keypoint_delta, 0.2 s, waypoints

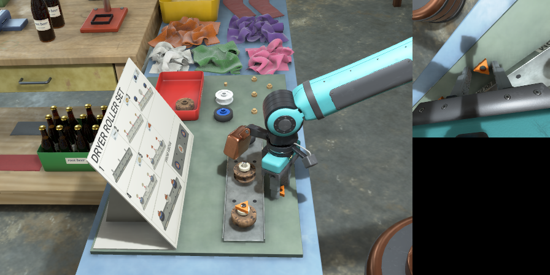R 128 856 911, 0 100 0, -57 0 -82, 43. Camera 882, -4 60 80, 100 7 0

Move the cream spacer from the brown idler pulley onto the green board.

R499477500500500500500500500
